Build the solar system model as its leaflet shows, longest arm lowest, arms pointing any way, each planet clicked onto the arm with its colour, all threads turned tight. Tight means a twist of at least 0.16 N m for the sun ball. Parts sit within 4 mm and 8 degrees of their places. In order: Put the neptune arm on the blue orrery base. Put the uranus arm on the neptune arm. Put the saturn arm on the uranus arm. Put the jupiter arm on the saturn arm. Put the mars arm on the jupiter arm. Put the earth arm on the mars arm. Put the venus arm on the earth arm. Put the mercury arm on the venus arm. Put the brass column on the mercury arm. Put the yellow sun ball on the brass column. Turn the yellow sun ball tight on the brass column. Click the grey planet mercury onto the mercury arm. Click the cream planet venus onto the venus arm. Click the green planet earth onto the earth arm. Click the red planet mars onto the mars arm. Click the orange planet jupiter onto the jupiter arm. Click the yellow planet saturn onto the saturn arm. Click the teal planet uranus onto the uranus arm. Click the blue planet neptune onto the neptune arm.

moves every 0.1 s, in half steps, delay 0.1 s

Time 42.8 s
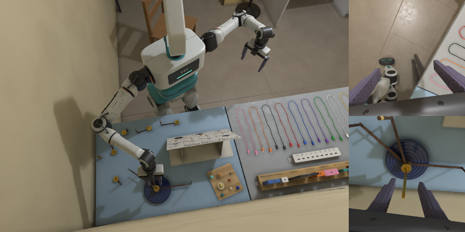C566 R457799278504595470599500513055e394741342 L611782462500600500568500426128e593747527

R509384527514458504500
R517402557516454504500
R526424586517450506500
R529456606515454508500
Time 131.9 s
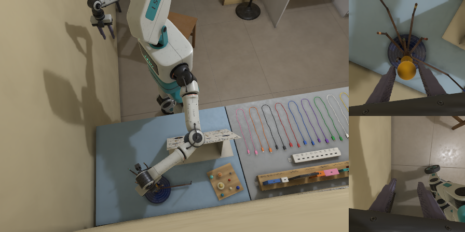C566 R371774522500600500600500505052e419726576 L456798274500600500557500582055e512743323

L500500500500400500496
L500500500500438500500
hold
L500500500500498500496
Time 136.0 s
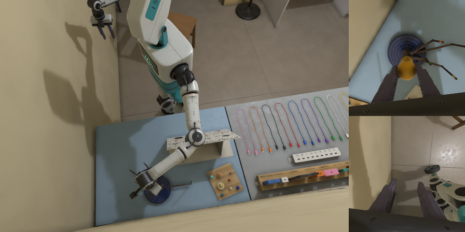C566 R371774522500600500600500505052e419726576 L456798274500600500421500562042e512739323

hold
L500500500500500500513
hold
hold
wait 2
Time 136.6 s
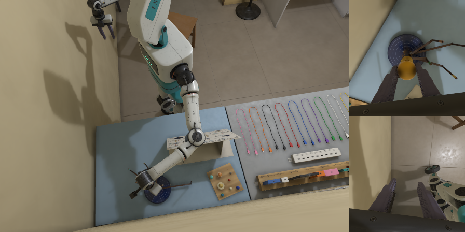C566 R371774522500600500600500505052e419726576 L456798274500600500422500562055e512739323

hold
L500500500500492500500
L500500500500454500500
L500500500500414500500
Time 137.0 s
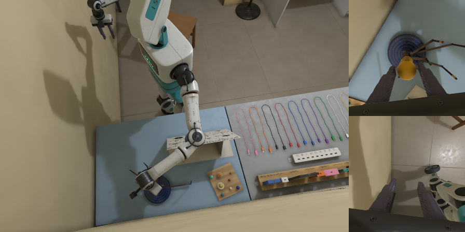C566 R371774522500600500600500505052e419726576 L456798274500600500417500556055e512739323

L498500501500396500500
L500500500500392500500
L500500500500392500500
L500500500500394500500
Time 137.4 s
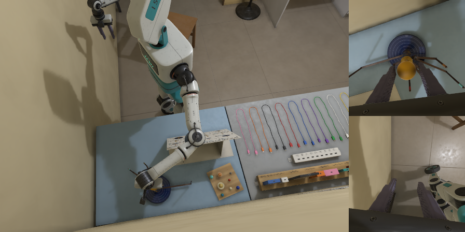C566 R371774522500600500600500505052e419726576 L456798274500600500402500481055e512739323

L500500500500394500500
L500500500500394500500
L500500500500394500500
L500500500500392500500
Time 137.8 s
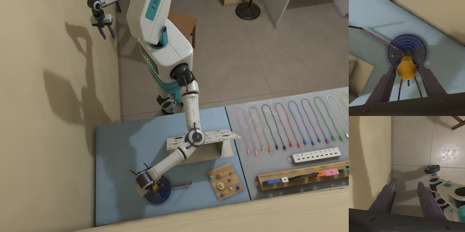C566 R371774522500600500600500505052e419726576 L456798274500600500447500415055e512740323

L500500500500392500500
L500500500500394500500e503496501
L500500500500394500500
L500500500498394501500
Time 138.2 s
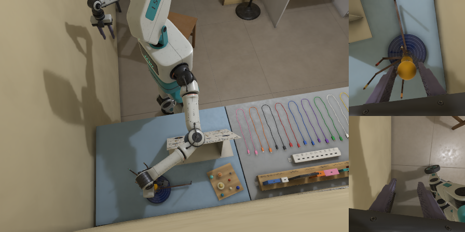C566 R371773522500600500600500505052e419726576 L456798274500600500526500404055e512740323

L500500500500394500500
L500500500500392500500
L500500500500392500500
L500500500500394500500
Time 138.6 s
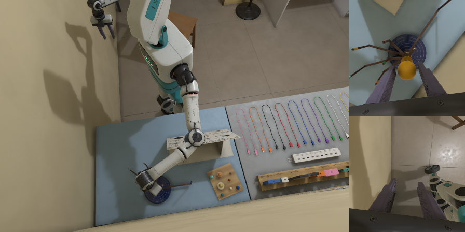C566 R371774522500600500600500505052e419726576 L456798274500600500589500454055e512741323

L500500500500394500500
L500500500500394500500
L500500500500394500500
L500500500500392500500
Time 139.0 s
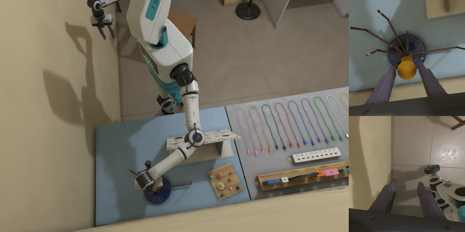C566 R371774522500600500600500505052e419726576 L456798274500600500594500533055e512742323

L500500500500392500500
L500500500500394500500
L499500503502394499500
L498500501502400499496
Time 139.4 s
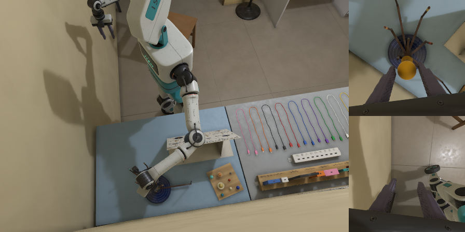C566 R371774522500600500600500505052e419726576 L456798274500600500539500592055e512742323

L500502500500438500500
hold
L502498499500498500500
L500498500500500500496
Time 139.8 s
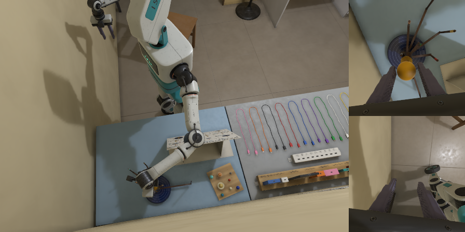C566 R371774522500600500600500505052e419726576 L456799274500600500503500600051e512743323

L500500500
L500500500500500500496
hold
L500500500500500500496
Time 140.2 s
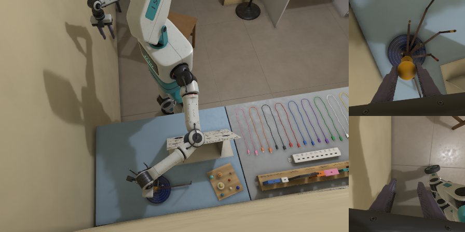C566 R371774522500600500600500505052e419726576 L456798274500600500502500600043e512743323

hold
L500500500500508500500
L500500500500546500500
L500500500500586500496
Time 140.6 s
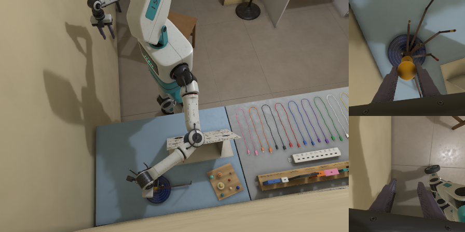C566 R371774522500600500600500505052e419726576 L456798274500600500510500600042e512743323

L500500500500604500500
L500500500500606500500
L500500500500608500500
L500500500500608500500
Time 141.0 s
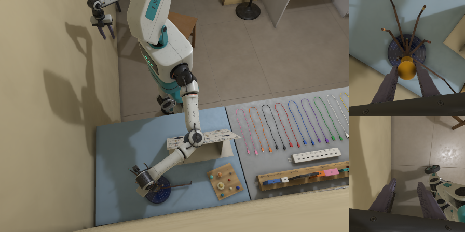C566 R371774522500600500600500505052e419726576 L456798274500600500577500564042e512742323

L500500500500606500500
L500500500500606500500
L500500500500608500500
L500500500500608500500
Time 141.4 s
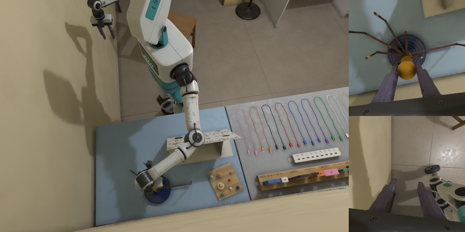C566 R371774522500600500600500505052e419726576 L456798274500600500599500487042e512741323

L500500500500606500500
L500500500500606500500
L500500500500608500500
L498500501500608500500
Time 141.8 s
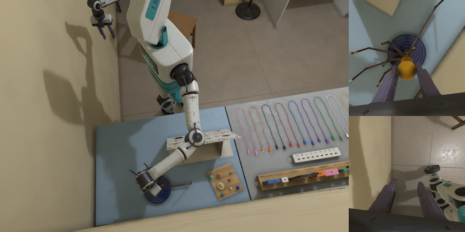C566 R371774522500600500600500505052e419726576 L456798274500600500557500418042e512741323

L498500501500606500500
L498500501500606500500
L498500501500608500500
L498500501500608500500
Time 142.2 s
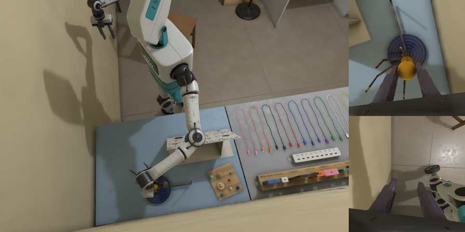C566 R371773522500600500600500505052e419726576 L456799274500600500479500402042e512740323

L498500501500606500500
L498500501500606500500
L498500501500608500500
L498500501500608500500
